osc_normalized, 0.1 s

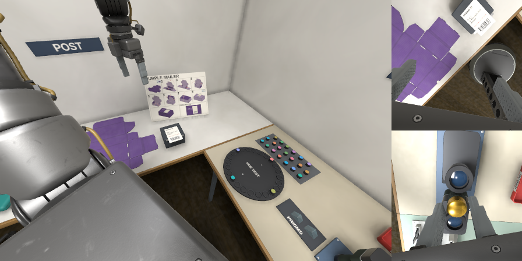R 366 -382 1067, 0 0 -100, 98 -18 0, 33. L 372 529 1269, 0 0 -100, 0 -100 0, 110. Base. Head 37 44. Camera 116 50 1464, 58 44 -69, 60 -80 0

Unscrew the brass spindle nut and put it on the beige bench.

[0.000, -0.001, 0.005, -0.001, 0.007, -0.359, 0.39, 0.000, 0.000, 0.000, 0.000, 0.000, 0.000, -1.00, 0.000, 0.000, 0.000, 0.000, 0.000]
